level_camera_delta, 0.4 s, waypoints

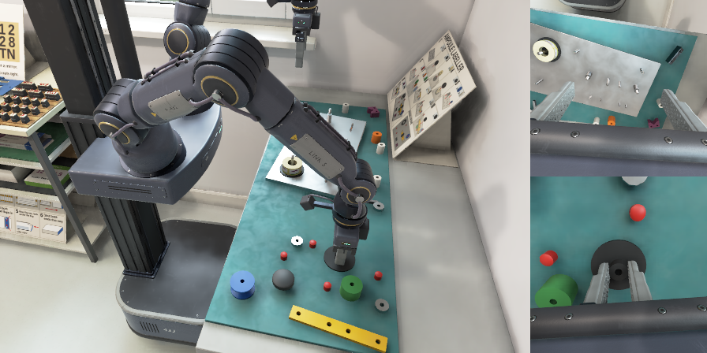R 170 688 521, 0 100 1, 20 -1 98, 23. L 102 431 1032, 0 100 0, 16 0 99, 110. Base. Camera 714, 0 66 75, 100 0 0

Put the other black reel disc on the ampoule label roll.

R492471526500500500478 L500500500500500500500 B500500500
